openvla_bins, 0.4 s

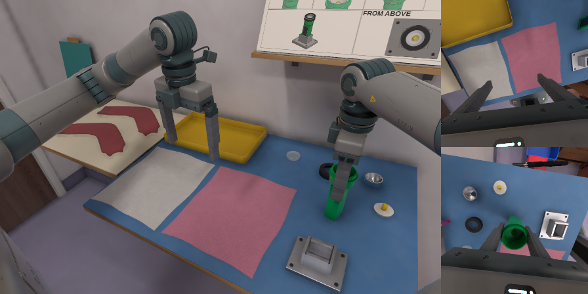R 279 92 631, 7 81 58, -50 53 -68, 57. L -69 -3 658, 8 81 58, 79 31 -53, 128. Base. Camera 560, -8 -81 -58

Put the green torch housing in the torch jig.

125 110 113 126 106 113 94 128 128 128 128 128 128 255 128 128 128
